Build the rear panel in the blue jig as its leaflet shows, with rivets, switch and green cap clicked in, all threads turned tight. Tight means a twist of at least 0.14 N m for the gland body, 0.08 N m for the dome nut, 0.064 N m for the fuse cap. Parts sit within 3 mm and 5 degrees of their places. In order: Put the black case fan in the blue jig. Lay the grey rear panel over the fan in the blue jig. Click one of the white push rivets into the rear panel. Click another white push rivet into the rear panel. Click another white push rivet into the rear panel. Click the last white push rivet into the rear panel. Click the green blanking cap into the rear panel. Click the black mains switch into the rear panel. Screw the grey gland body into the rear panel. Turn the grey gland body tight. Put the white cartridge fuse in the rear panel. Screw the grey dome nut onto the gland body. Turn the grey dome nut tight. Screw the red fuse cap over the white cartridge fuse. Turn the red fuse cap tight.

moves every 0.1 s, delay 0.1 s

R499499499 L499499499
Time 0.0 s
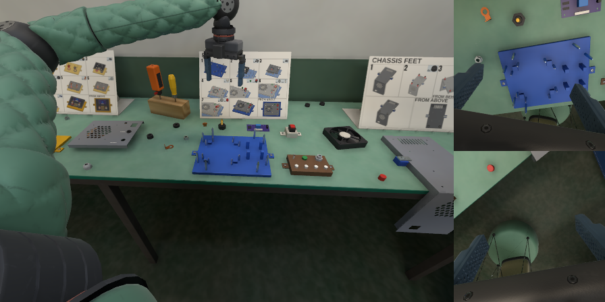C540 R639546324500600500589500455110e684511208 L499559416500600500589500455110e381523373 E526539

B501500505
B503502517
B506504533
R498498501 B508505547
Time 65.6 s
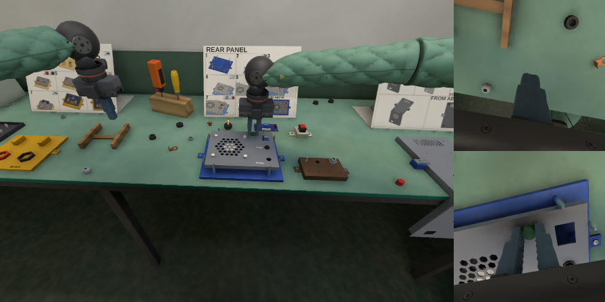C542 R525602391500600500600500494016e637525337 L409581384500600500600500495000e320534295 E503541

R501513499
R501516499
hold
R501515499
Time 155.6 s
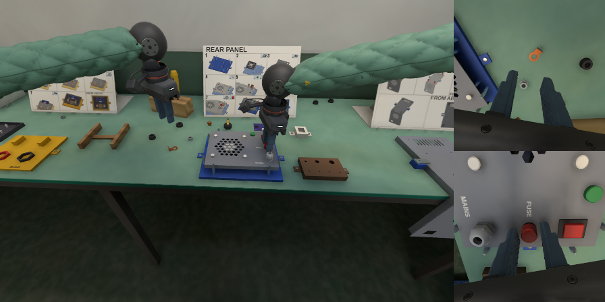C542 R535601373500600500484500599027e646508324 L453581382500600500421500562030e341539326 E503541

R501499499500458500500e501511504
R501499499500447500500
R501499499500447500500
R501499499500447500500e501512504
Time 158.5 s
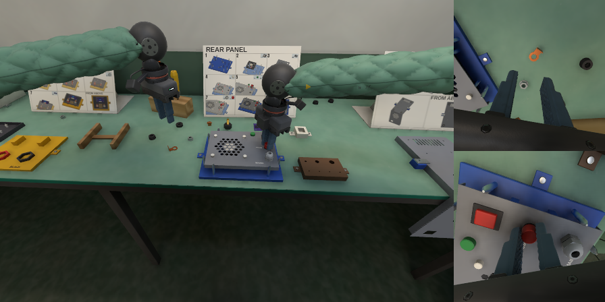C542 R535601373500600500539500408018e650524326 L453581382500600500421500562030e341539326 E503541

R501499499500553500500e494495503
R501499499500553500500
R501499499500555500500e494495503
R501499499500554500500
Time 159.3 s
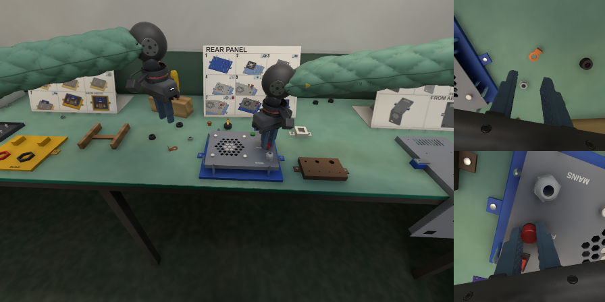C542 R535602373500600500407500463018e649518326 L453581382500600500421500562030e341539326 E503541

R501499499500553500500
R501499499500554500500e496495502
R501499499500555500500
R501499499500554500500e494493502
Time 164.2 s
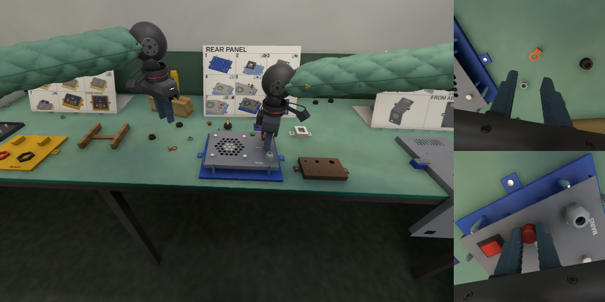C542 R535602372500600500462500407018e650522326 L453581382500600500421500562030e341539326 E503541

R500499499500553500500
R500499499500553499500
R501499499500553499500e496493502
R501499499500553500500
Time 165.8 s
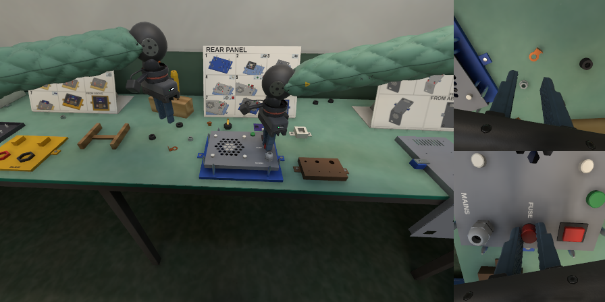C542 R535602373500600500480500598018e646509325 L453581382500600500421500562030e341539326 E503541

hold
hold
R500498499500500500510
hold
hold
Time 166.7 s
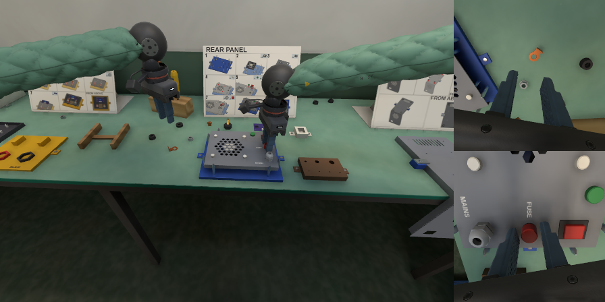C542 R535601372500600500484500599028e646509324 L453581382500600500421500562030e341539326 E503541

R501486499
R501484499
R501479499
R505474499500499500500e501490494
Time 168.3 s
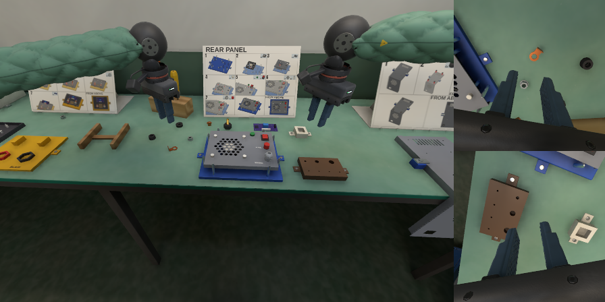C542 R567577371500600500451500587028e669510297 L453581382500600500421500562030e341539326 E503541

hold
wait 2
R499499499
hold
hold
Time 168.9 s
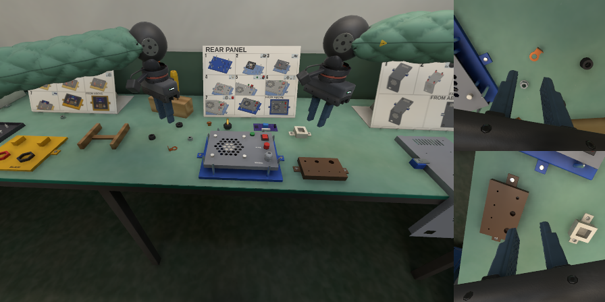C542 R567577371500600500451500587028e669509297 L453581382500600500421500562030e341539326 E503541

hold
R500498499
hold
hold
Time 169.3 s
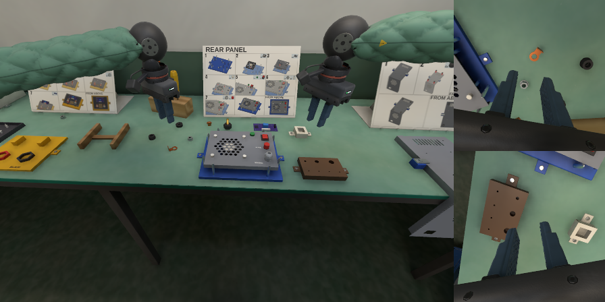C542 R567577371500600500451500587028e669509297 L453581382500600500421500562030e341539326 E503541

hold
hold
hold
hold
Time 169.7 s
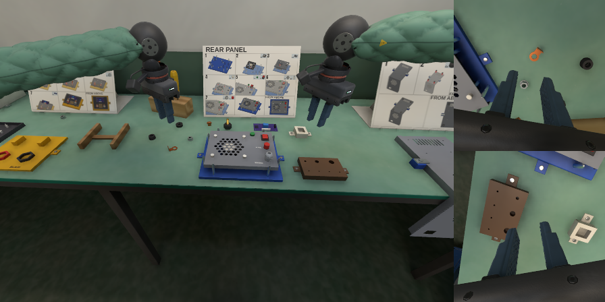C542 R567577371500600500451500587028e669509297 L453581382500600500421500562030e341539326 E503541

done
